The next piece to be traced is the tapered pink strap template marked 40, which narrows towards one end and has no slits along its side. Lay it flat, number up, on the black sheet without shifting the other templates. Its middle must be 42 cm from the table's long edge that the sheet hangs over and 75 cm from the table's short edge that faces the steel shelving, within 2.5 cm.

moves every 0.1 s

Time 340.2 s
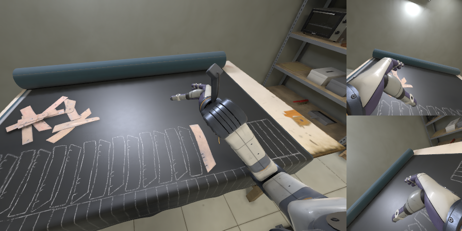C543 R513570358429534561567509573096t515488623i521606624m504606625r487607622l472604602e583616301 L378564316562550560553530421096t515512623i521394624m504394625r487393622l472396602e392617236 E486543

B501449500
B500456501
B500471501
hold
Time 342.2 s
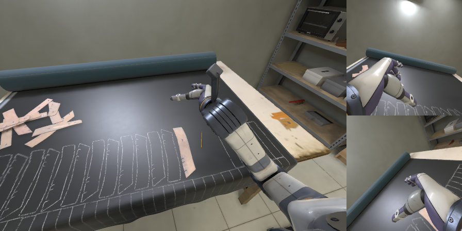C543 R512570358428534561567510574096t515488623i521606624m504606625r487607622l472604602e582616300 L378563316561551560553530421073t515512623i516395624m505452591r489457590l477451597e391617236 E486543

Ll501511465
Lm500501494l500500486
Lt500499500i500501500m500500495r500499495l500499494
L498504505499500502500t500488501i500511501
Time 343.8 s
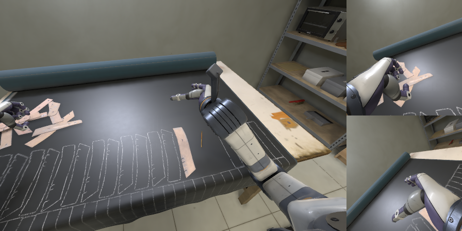C543 R512570358428534561567509574096t515488623i521606624m504606625r487607622l472604602e582616300 L360599352515591538539530413024t516480607i516425608m506457574r490460566l479461559e384607246 E486543

L487533534491498516500
L489528530493498514500
L491523525495499512500
L494517518496499509500
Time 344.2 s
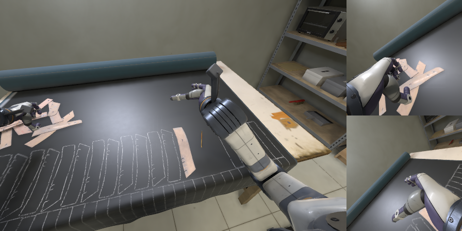C543 R512570358428534561567510574096t515488623i521606624m504606625r487607622l472604602e582616300 L355611363496596529535528411030t516484607i516422608m506456574r490460566l479461560e386604255 E486543

L495511512497499506500
L498506507
hold
hold
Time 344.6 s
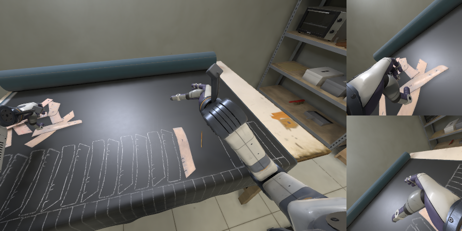C543 R512570358428534561567510574096t515488623i521606624m504606625r487607622l472604602e582616300 L354614367491596526534527410030t516484607i516422608m506456574r490460566l479461560e388603259 E486543

hold
L507507507496500499500
L515515514492500497500
L523522521488500495500
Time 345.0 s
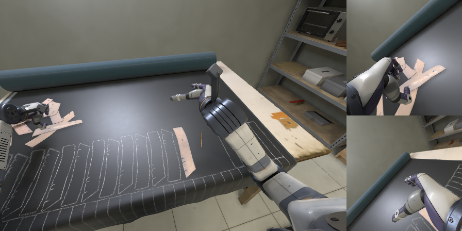C543 R512570358428534561567509574096t515488623i521606624m504606625r487607622l472604602e582616301 L356617369492597521535522409030t516484607i516422608m506456574r490460566l479461560e389602263 E486543

L525526523486500495500
L525528523486500495500
L521527519488500496500
L513525512493500498500
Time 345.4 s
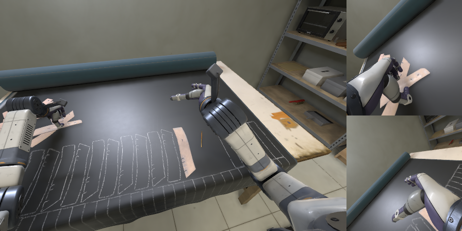C543 R512570358428534561567510573096t515488623i521606624m504606625r487607622l472604602e582616300 L366628377499600503536503407030t516484607i516422608m506456574r490460566l479461560e396597275 E486543

L506523505497500499500
L502519501
L500512500
L500506500
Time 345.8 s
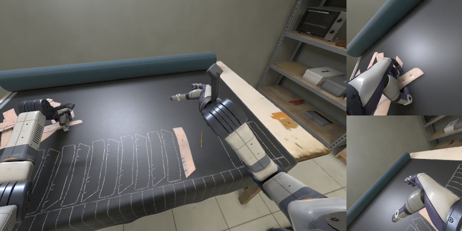C543 R512570358428534561567509574096t515488623i521606624m504606625r487607622l472604602e582616301 L367634379500600500536500407030t516484607i516422608m506456574r490460566l479461560e398597278 E486543

hold
hold
hold
hold
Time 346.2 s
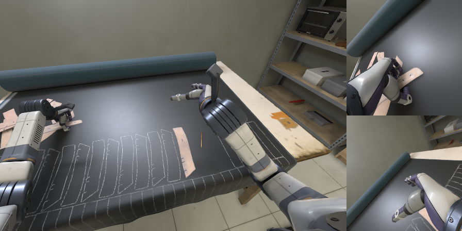C543 R512570358428534561567509574096t515488623i521606624m504606625r487607622l472604602e582616301 L367634379500600500536500407030t515484607i516422608m506456574r490460566l479461560e398597278 E486543

hold
hold
Lt501501501i499500500
Lt501495500i500505500
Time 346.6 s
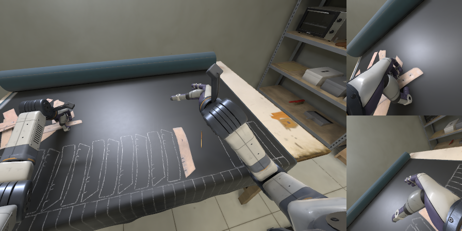C543 R512570358428534561567509574096t515488623i521606624m504606625r487607622l472604602e581616301 L367634379500600500536500407030t515484607i516422608m506456574r490460566l479461560e398597278 E486543

hold
Lt501497500i501505500
Lt500501500i500505500
Li501505500
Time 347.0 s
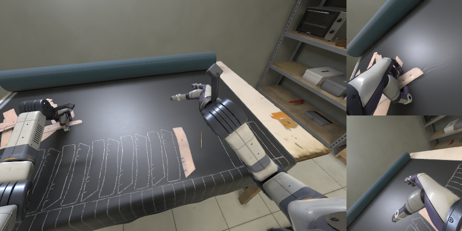C543 R512570358428534561567509574096t515488623i521606624m504606625r487607622l472604602e582616301 L367634379500600500536500407027t516483607i516426608m506456574r490460566l479461560e398597278 E486543

Lt500497499i500502499
L500506499t501489498i501508497m500500498r500500498l500500498
Lt502482495i503514494m500500497r500500497l501500497
L499504500t503480494i503516493m500500497r500500497
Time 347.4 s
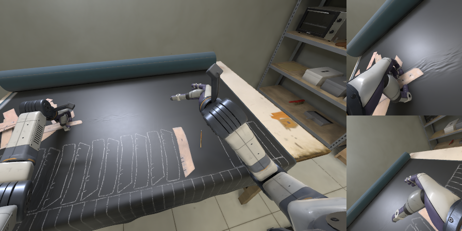C543 R512570358428534561567509574096t515488623i521606624m504606625r487607622l472604602e581616301 L367635379500600500536500407018t516478605i518433606m506456573r490460564l479461558e398597278 E486543

L499500501t502482495i502514495m500500497r500500497l501499497
L499496501t502481494i502515494m500500497r500500497
L499493501m500500497r500500497l500500498
L500491500t501481493i503517492m500500497r500500497l500500498
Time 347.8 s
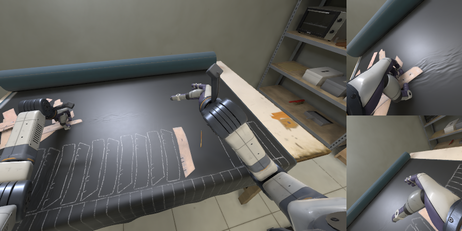C543 R512570358428534561567510574096t515488623i521606624m504606625r487607622l472604602e582616300 L368633378500600500536500407016t518475606i517431608m506456569r490460561l479460555e398597277 E486543

L500489499t500483493m500500497l500500498
L500487499t500486494i503515493m500500497r500499498l500499498
L500484500t500488495i502514494
L500485501
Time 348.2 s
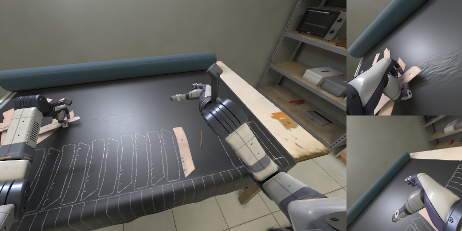C543 R512570358428534561567510574096t515488623i521606624m504606625r487607622l472604602e582616300 L368628378500600500536500407016t518474606i517431608m506456565r491459558l479459553e398596278 E486543

Lm500499499r499499499
Lt500490496i502511495m500499500
Lt499493497i501508496m500500501r499499500
Lt499497499i501505498m500500502r500500502l500500501
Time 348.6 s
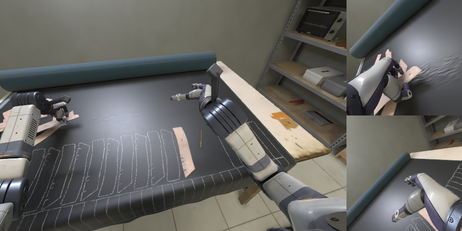C543 R512570358428534561567510574096t515488623i521606624m504606625r487607622l472604602e582616300 L367626378500600500536500407016t518475606i517431608m506456565r490458558l479459552e397595278 E486543

L501500500t499498499i501504498m500501503r500500503l500501502
L509495501m500500503r500501503l501501503
L519489503502501501500m500500503
L531488504506502502500r500500502
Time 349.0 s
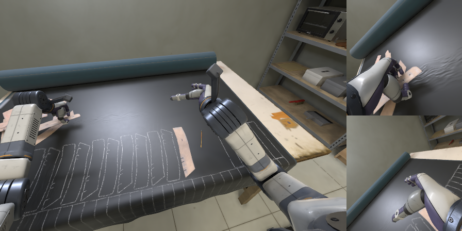C543 R512570358428534561567510574096t515488623i521606624m504606625r487607622l472604602e582616300 L370625379500600500536500407016t518475606i517432608m506456568r490459561l479460555e398596278 E486543

L538492503511504504500l500500501
L544495503515506505500
L548496504517507505500
L553497505516508504500
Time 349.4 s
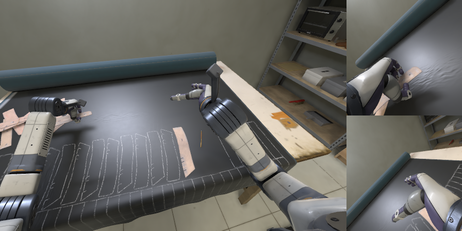C543 R512570358428534561567510574096t515488623i521606624m504606625r487607622l472604602e582616300 L387621381494598520528521406016t518475606i517432608m506456569r490459562l478460556e401607271 E486543

L557498506513509503500
L558499507508509502500
L558500508504510501500
L557500509501511500500
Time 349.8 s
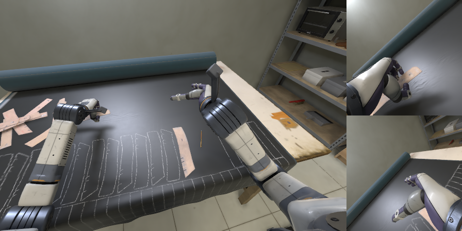C543 R512570358428534561567510574096t515488623i521606624m504606625r487607622l472604602e582616300 L410621384494594533515534407016t518475606i517432608m506456569r490459562l478460556e409614269 E486543

L558500509501511500500
L557499509501511500500
L558500508501511499500e516499511
L558500508500511499500e509492514
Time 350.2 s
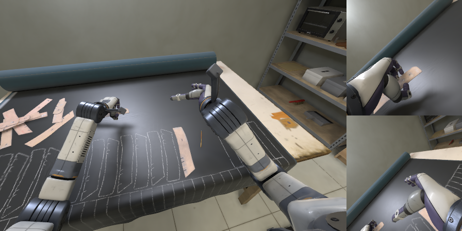C543 R512570358428534561567510574096t515488623i521606624m504606625r487607622l472604602e582616300 L434620388500594535501535406016t518475606i517431608m506456569r490459562l478460556e416614274 E486543

L558502508498510500500e503485518
L558504510494509501500e502476526
L557507510489508501500e513473532
L556509511485507502500e529473535
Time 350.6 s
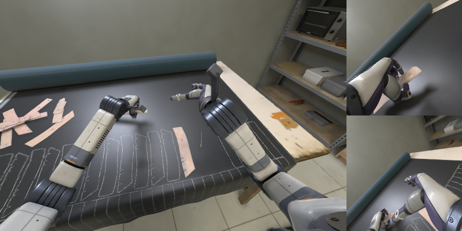C543 R512570358428534561567509574096t515488623i521606624m504606625r487607622l472604602e582616301 L457622391503596527489527404016t518475606i517431608m506456569r490459562l478460556e419606283 E486543

L558510511483507502500e543472535
L554511510483506503500e545469532
L546511508485505502500e538467527
L530515506490503501500e523473518
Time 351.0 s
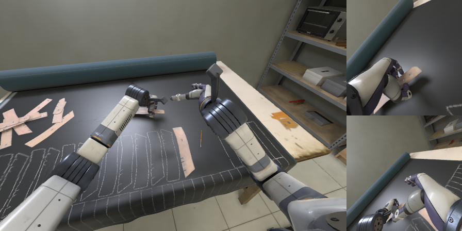C543 R512570358428534561567510573096t515488623i521606624m504606625r487607622l472604602e582616300 L476626394501600507481507402016t518475606i517431608m506456569r490459562l478460556e435594296 E486543

L515519503495501501500e510485509
L505518501e502494503
L501513500e499499500
Le498499500
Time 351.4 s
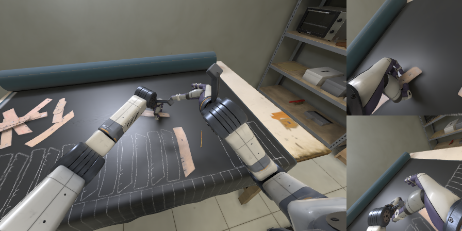C543 R512570358428534561567510574096t515488623i521606624m504606625r487607622l472604602e582616300 L483633395500600500479500402016t517475606i517431608m506456569r490459562l478460556e438590299 E486543

hold
L500500500t501497499i500503499m500500501
hold
hold
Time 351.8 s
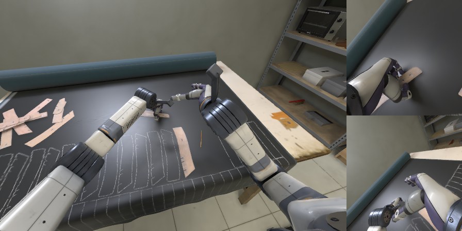C543 R512570358428534561567510574096t515488623i521606624m504606625r487607622l472604602e582616300 L483634395500600500479500402016t517475606i517431608m506456570r490459562l478460556e438590299 E486543

Lt500498499i500502499
Lt500499500i500501500
Lt500502500i500498500
Lt500504500i500496500
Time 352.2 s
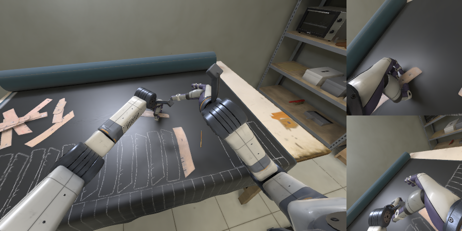C543 R512570358428534561567510574096t515488623i521606624m504606625r487607622l472604602e582616300 L483634395500600500479500402018t517476607i517431608m506456570r490459562l478460556e438590299 E486543

Lt499507501i499492500r500500501
Lt498508501i499492500m500500502r500500502l500500502
Lm500500503
Lr500500502
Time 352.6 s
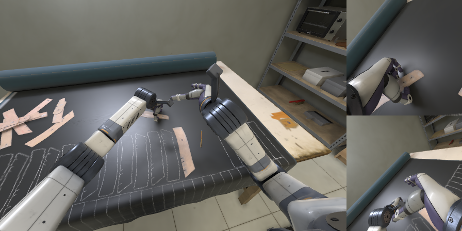C543 R512570358428534561567510574096t515488623i521606624m504606625r487607622l472604602e582616300 L483634395500600500479500402031t516485607i516422608m506456573r490459564l478460558e438590299 E486543

Lm500500502l500500501
hold
L500498500r500501501l501500501
L500493500
L499486499t500501501i499499502e493494501
L499478495502500499500e484495500
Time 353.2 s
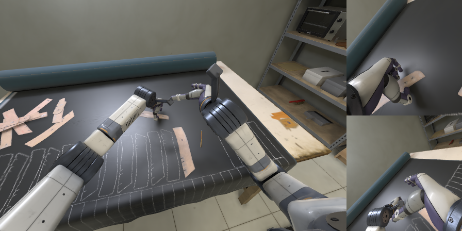C543 R512570358428534561567510574096t515488623i521606624m504606625r487607622l472604602e582616300 L482631395500600500479500402031t516485608i516421608m506456574r490460566l479460559e437589299 E486543

L497473487505500499500t499505507i499495508e474503494
L494469474510500498500
L492469464513500497500t500505507i500494509
L491469459515500496500t500506509i500497508
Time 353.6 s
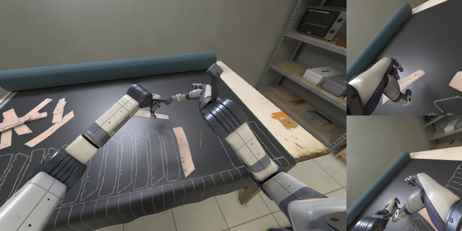C543 R512570358428534561567510574096t515488623i521606624m504606625r487607622l472604602e582616300 L481621388502599510479510403038t515490614i515416616m506456574r490460566l479460559e423593294 E486543

L492471461514500497500i500495507
L493475466512500497500t501506507i500495505
L495480474509500498500t501505503i501495502
L496486482507500498500
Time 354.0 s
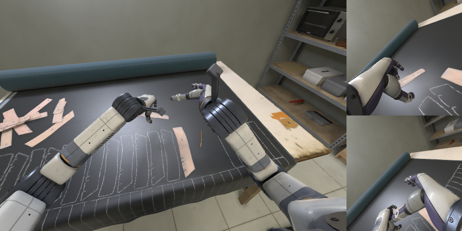C543 R512570358428534561567510574096t515488623i521606624m504606625r487607622l472604602e582616300 L478609373506595530480530407051t516498624i515408625m506456574r490460566l479460559e411600285 E486543

L497491488504501499500t500502500i500499500
L499496494t499501500
L500499499500500500500
hold
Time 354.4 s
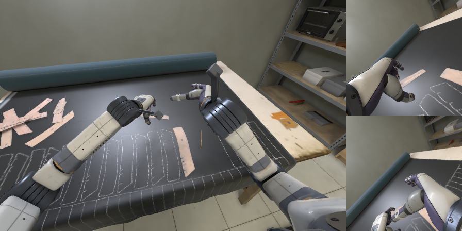C543 R512570358428534561567510574096t515488623i521606624m504606625r487607622l472604602e582616300 L477606370507594533480534408053t515500624i515407625m506456574r490460566l479460559e409601283 E486543

hold
hold
B500505500
B500515500
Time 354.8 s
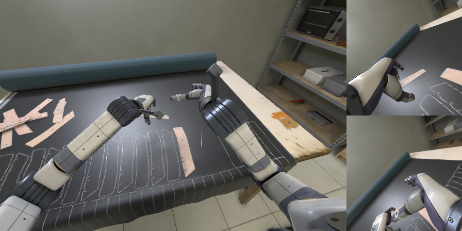C543 R512570358428534561567510574096t515488623i521606624m504606625r487607622l472604602e582616300 L477607370507594533480534408053t515500624i515407625m506456574r490460566l479460559e409601283 E486543

B500527500
B499539500
B499549500
B500557500
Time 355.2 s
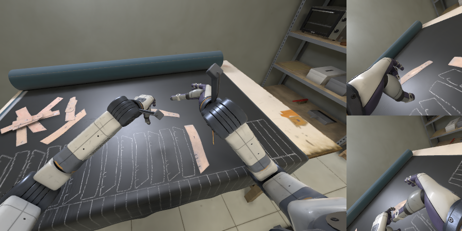C543 R512570358428534561567510574096t515488623i521606624m504606625r487607622l472604602e581616300 L477607370507594533480534408053t515500624i515407625m506456574r490460566l479460559e409601283 E486543

B500563500
L499500500 B500566500
B500566500
B499565500
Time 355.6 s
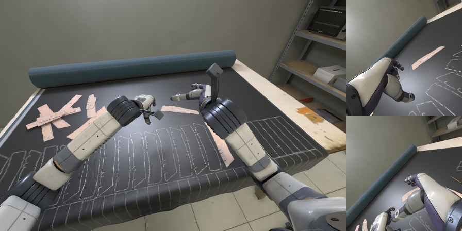C543 R513570358428534561567509574096t515488623i521606624m504606625r487607622l472604602e585616301 L477606370507594533480534408053t515500624i515407625m506456574r490460566l479460559e413601283 E486543

B499561500
B500554500
B500545500
B500534500
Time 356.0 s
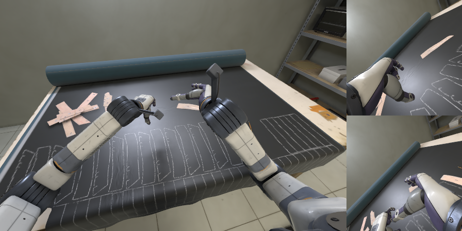C543 R513570358429534561567509574096t515488623i521606624m504606625r487607622l472604602e583616301 L478606370508594533480534408053t515500624i515407625m506456574r490460566l479460559e410601283 E486543

B500523500
B500511500
hold
hold
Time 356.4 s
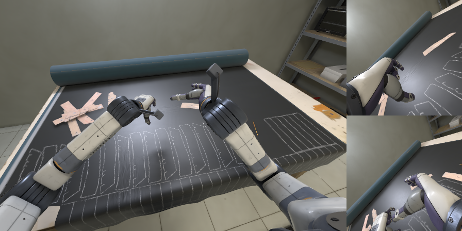C543 R513570358429534561567509573096t515488623i521606624m504606625r487607622l472604602e582616301 L478606370508594533480534408053t515500624i515407625m506456574r490460566l479460559e410601283 E486543

hold
hold
hold
Li500499500
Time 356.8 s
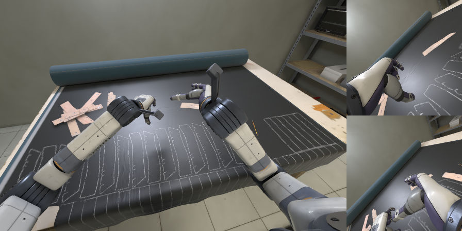C543 R512570358428534561567509574096t515488623i521606624m504606625r487607622l472604602e582616300 L477606370507594533480534408053t515500624i515407625m506456574r490460566l479460559e409601283 E486543

Lt500502500i500497500
Lt500507500i500493500
Lt500510499i500490499
Lt500510499i500491499
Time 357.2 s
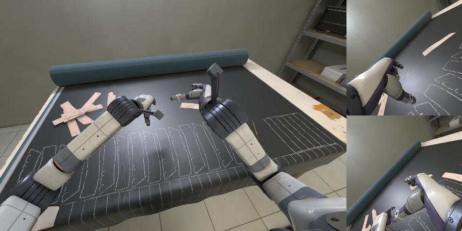C543 R512570358428534561567510574096t515488623i521606624m504606625r487607622l472604602e582616300 L477606370507594533480534408064t515506624i515399625m506456574r490460566l479460559e409601283 E486543

hold
hold
hold
hold
L494502504501503503500t500487502i500509501
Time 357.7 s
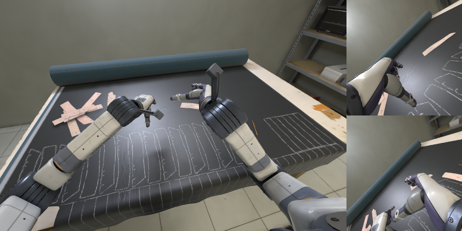C543 R512570358428534561567510574096t515488623i521606624m504606625r487607622l472604602e582616300 L477606370507594533480534408072t515512623i515396624m506456574r490460566l479460559e409601283 E486543

L486504510502506506500t500484502i500512501
L477505515502509509500i500511500
L471506517502511511500
L466507519503513513500i500508499
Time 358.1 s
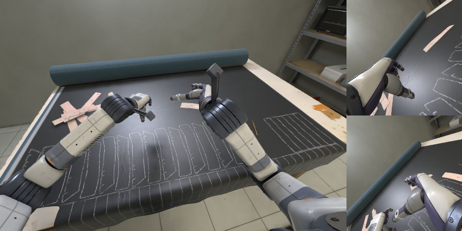C543 R512570358428534561567510574096t515488623i521606624m504606625r487607622l472604602e582616300 L469608375500594535466533412047t515495626i515410625m506456574r490460566l479460559e404597282 E486543

L464507520504514513500t500499498i500505500
L464507520504514513500t500493499i500506500
L463508520503514514500t500498500i500505500
L463508521503514514500t501487500i501517499m500500498r500500498l500500499
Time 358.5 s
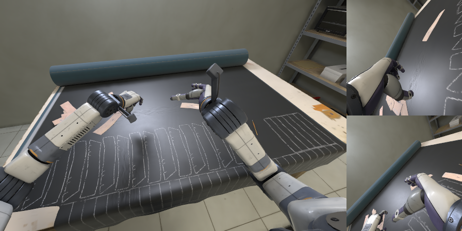C543 R512570358428534561567510574096t515488623i521606624m504606625r487607622l472604602e582616300 L455611384490591540444529422040t515491625i515417625m506456574r490460566l479460559e397590281 E486543

L463509521503514514500t500497500i500504500m500501500r500500501l500501500
L464508520504514513500t501484498i501513498m500500498r500500499l500500499
L463507520504514514500t500502500i500492501m500500501r500500501l500500501
L463508520504513514500t500504500
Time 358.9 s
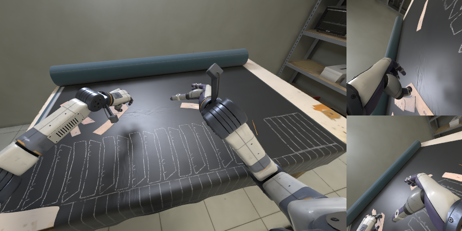C543 R512570358428534561567510574096t515488623i521606624m504606625r487607622l472604602e582616300 L439614392482586547426519436023t515481624i516428625m506456573r490460565l479461559e394583282 E486543

L464508520504513514500i499490501
L466508519503513513500
L469507517503513512500
L473506515503511510500
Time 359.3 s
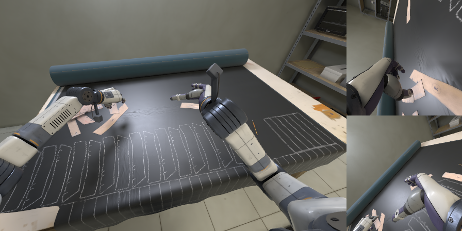C543 R512570358428534561567510574096t515488623i521606624m504606625r487607622l472604602e582616300 L425617400476580554413508451036t515488624i515418626m506456574r490460566l479461560e396580285 E486543

L479505512502508509500
L485503508501506506500
L491502505501504504500
hold
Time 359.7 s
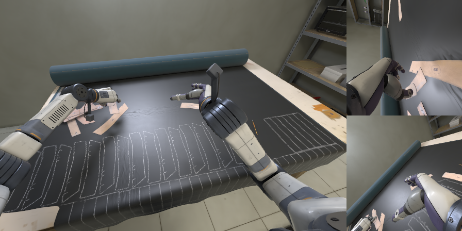C543 R512570358428534561567510574096t515488623i521606624m504606625r487607622l472604602e582616300 L418619404474577558409501459036t515488624i515418626m506456574r490460566l479461560e399580288 E486543

L498500501
hold
L500500500
hold
hold
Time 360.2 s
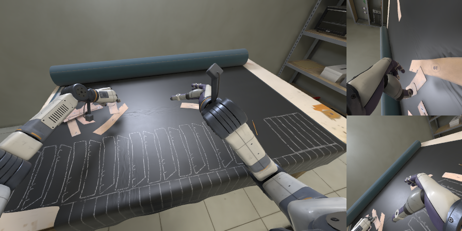C543 R512570358428534561567510574096t515488623i521606624m504606625r487607622l472604602e582616300 L418619404474577559409500459036t515488624i515418626m506456574r490460566l479461560e399580288 E486543

L497507506
L495513512500499500500
L494519516500499499500
L495520515501499499500
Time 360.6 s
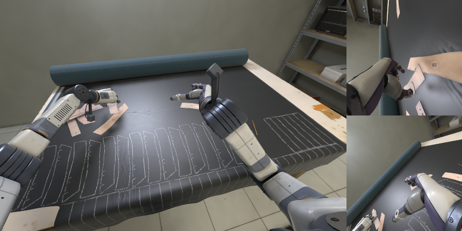C543 R512570358428534561567510574096t515488623i521606624m504606625r487607622l472604602e582616300 L416623408474577559409501459036t515488624i515418626m506456574r490460566l479461560e404580291 E486543

L497519510
L498516505
L499511501
L499508500
